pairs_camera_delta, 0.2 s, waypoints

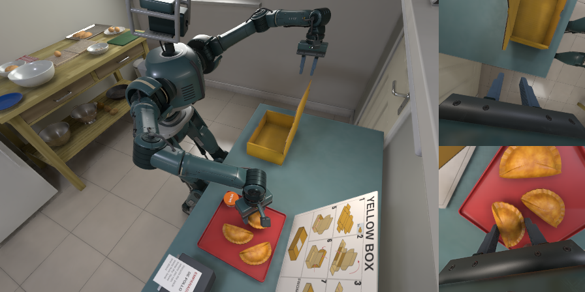R 116 240 749, 9 68 73, -88 40 -26, 54. L 385 -329 964, 2 77 63, -89 -27 35, 34. Base. Camera 755, -7 -68 -73

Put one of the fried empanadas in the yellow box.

R: position x=-1 y=-49 z=+0 rotation rx=-0.9 ry=-2.6 rz=-4.0 grip=-1 | L: position x=+0 y=+0 z=+0 | base forward=+0 left=+0 turn_left=+0.0
